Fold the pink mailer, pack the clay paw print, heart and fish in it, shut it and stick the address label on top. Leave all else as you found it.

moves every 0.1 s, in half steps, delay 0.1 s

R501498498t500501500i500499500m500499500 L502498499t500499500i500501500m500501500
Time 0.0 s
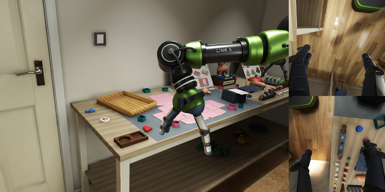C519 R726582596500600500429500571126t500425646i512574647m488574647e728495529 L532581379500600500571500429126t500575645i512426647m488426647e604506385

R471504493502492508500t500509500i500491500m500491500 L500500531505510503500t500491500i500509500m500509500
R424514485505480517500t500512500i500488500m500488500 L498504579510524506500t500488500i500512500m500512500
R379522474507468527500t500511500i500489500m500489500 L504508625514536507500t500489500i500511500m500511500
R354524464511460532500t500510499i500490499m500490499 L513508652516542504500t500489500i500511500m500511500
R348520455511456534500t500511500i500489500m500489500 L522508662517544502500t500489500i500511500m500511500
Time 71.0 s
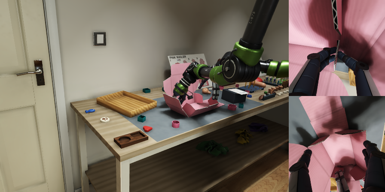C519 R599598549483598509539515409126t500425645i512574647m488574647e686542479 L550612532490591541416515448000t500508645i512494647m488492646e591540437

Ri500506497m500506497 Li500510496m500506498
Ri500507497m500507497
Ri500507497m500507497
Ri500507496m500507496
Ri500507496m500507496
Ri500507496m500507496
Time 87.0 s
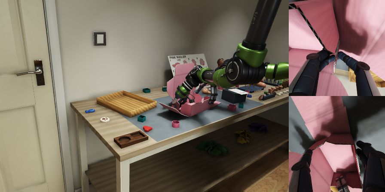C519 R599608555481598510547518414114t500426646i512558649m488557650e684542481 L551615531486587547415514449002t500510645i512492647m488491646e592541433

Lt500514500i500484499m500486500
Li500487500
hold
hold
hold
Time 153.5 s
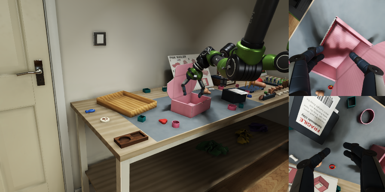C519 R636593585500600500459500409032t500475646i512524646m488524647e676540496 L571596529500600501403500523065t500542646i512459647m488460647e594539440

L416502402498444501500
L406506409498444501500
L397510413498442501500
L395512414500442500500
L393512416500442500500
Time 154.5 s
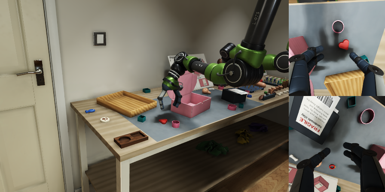C519 R636593585501600500459500409032t500475646i512524646m488524647e676540496 L534603497501600500412501453065t500542646i512459647m488460647e589541429

L467550484501484502500
L481528491501492502500
hold
hold
hold
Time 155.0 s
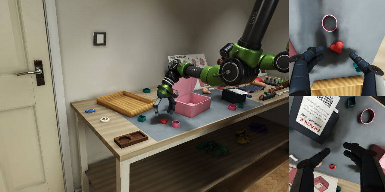C519 R636593585501600500459500409032t500475646i512524646m488524647e676540496 L529611495501600500416501445065t500542646i512459647m488460647e587541431

hold
L503512497
L503526497
L503540497
L503548497
L501544498
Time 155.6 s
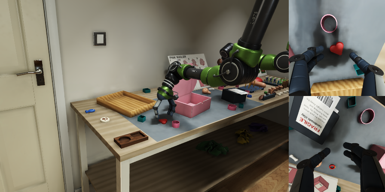C519 R636593585501600500459500409032t500475646i512524646m488524647e676540496 L529614495500600500416500445065t500542646i512459647m488460647e587541431

L501534498
L501520498
hold
hold
hold
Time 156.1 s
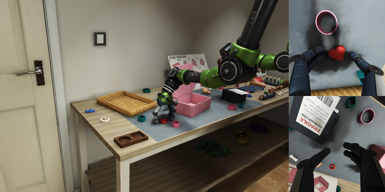C519 R636593585501600500459500409032t500475646i512524646m488524647e676540496 L529621495500600500416500445066t500542646i512459647m488460647e586540433

L499502498t500496500i500504500m500504500
L499502498499498502500t500488500i500512500m500512500
hold
Lt500488500i500512500m500512500
L499502498500500500500t500492500i500513500m500511500
Lt500494500i500512500m500506500
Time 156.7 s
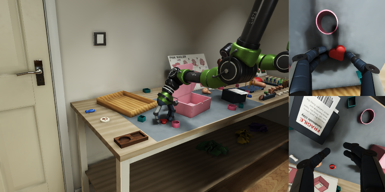C519 R637593585500600500459500409032t500475646i512524646m488524647e676540496 L529621495500600500417500445045t500531646i512467647m488470647e586540433

Lt500495500i500506500m500505500
Lt500498499m500501499
L501500498t500495499i500503499m500504499
L501488498t500492497i500506498m500506498
L501474498t500490497i500508498m500508498
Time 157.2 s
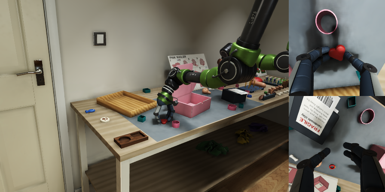C519 R636593585501600500459500409032t500475646i512524646m488524647e675540496 L529621495500600500417500445034t500526646i512473647m488476647e586540433

L499460498
L504452499i500508498
L520438505500508500500
L539426515500516500500
L551416522500524500500
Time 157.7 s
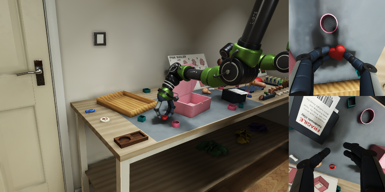C519 R636593585501600500459500409032t500475646i512524646m488524647e676540496 L530613495500600500416500445032t500525645i512474647m488477646e587541431

L561416527500528500500
L573434541500536500500
L587454556500544500500
L596472568500550500500
L602480573500554500500
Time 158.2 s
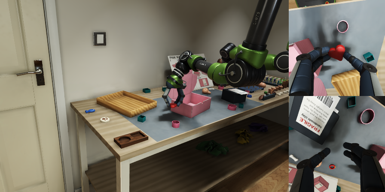C519 R636593585501600500459500409032t500475646i512524646m488524647e675540496 L542599502499600500407499464032t500525645i512474647m488477646e591542428

L602484575499556498500
L603486576499556498500
L597490586499556498500
L591494594500556500500
L585498602502558499500
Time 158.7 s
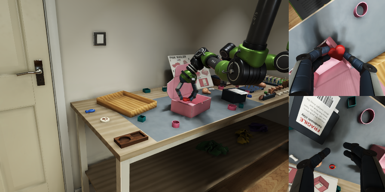C519 R636593585501600500459500409032t500475646i512524646m488524647e675540496 L562596517499600499400499501032t500525645i512474647m488477646e593541432

L582500607501558498500
L580502607501560498500
L578502608501558498500
L569508604502554499500
L554512597502548499500
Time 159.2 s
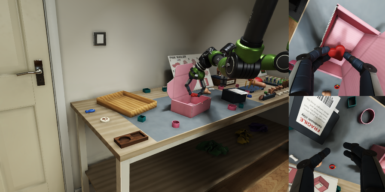C519 R636593585501600500459500409032t500475646i512524646m488524647e675540496 L578597539500600499409500541032t500525645i512474647m488477646e595538445

L534512568502532499500
L518506537
hold
L500498500502502499500
hold
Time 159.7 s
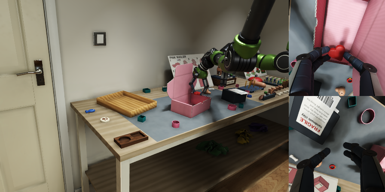C519 R637593585500600500459500409032t500475646i512524646m488524647e676540496 L586598552500600500419500559032t500525645i512474647m488477646e597534455

hold
hold
hold
L499512498
L499526498
L499550496
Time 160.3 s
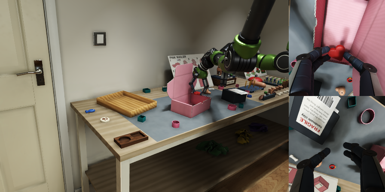C519 R637593585500600500459500409032t500475646i512524646m488524647e676540496 L585599552500600500420500559032t500525645i512474647m488477646e597534455

L499568498
L499582496
L501584498
L501568496
L501548498
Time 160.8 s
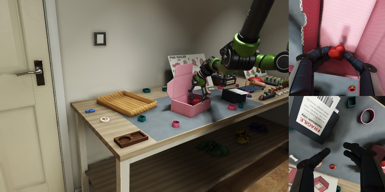C519 R637593585500600500459500409032t500475646i512524646m488524647e676540496 L585612552500600500420500559032t500525645i512474647m488477646e597532458

L499530496
L499522496
hold
hold
hold
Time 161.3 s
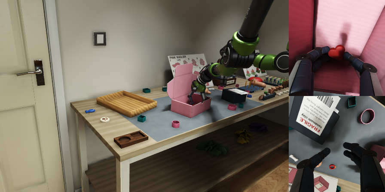C519 R637593585500600500459500409032t500475646i512524646m488524647e676540496 L585620552500600500420500559032t500525645i512474647m488477646e597531461

hold
Lt500494499i500507499m500506499
Lt500498500i500502500m500502500
Lt500501500i500499500m500499500
Lt500502500i500498500m500498500
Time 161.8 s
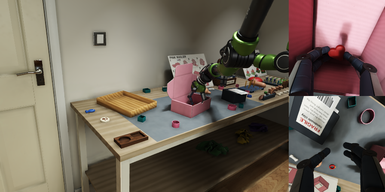C519 R637593585500600500459500409032t500475646i512524646m488524647e676540496 L585620552500600500420500559033t500525646i512474647m488477647e597531461

Lt500503500i500496500m500496500
Lt500503500i500496500m500496500
hold
hold
hold
hold
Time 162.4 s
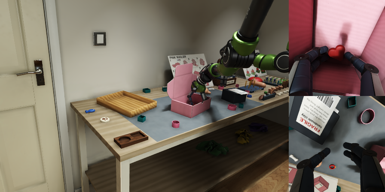C519 R637593585500600500459500409032t500475646i512524646m488524647e676540496 L585620552500600500420500559042t500529646i512469647m488472647e597531461

hold
L499488498
L499472498
L499440498i500501500m500499500
L501414498t500501500
L501394498
L501390498
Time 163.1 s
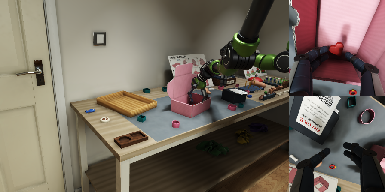C519 R637593585500600500459500409032t500475646i512524646m488524647e676540496 L585613552500600500420500559042t500530646i512470647m488471647e597533458

L501418496
hold
L499482496
hold
hold
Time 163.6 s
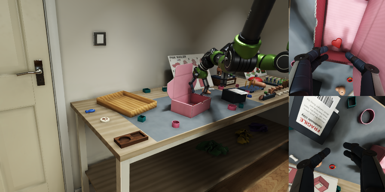C519 R637593585500600500459500409032t500475646i512524646m488524647e676540496 L585598552500600500420500559043t500530646i512470647m488471647e597534455

hold
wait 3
R499496498e500506500 L499496498e499504504
Re499514502 Le499512502
Re499524502 Le499522502
Re497530505 Le501532502
